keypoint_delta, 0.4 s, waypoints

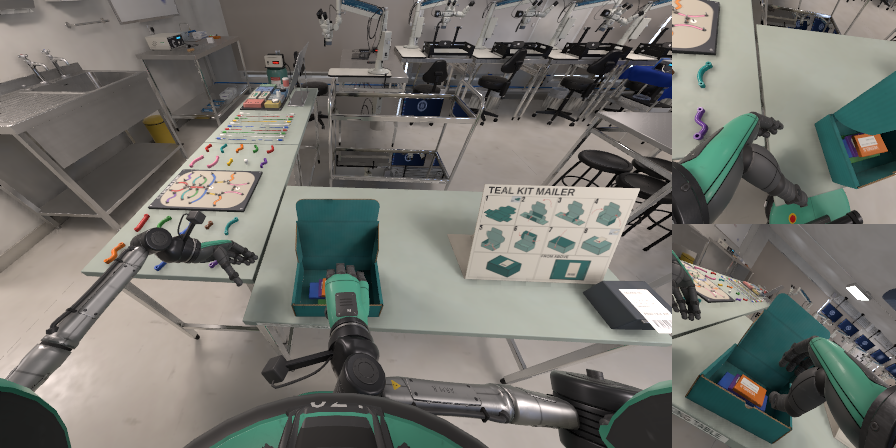R 0 447 220, -3 89 46, -4 -46 88, 41, tips 15 19 124, 21 75 125, 4 75 125, -13 75 121, -28 77 109. L -247 533 336, 66 69 -30, 3 -42 -91, 96, tips 15 12 123, 21 -106 124, 4 -106 125, -13 -107 122, -28 -104 102. Base. Head 0 45. Camera 1426, 0 73 69, 100 0 0

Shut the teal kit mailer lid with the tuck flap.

R490399611499503489496502498t500500500i500500500m500500500r500500500l500500500 L500536549543408507541466468t500500501i500501500m500500500r500501500l500500500 B500500500
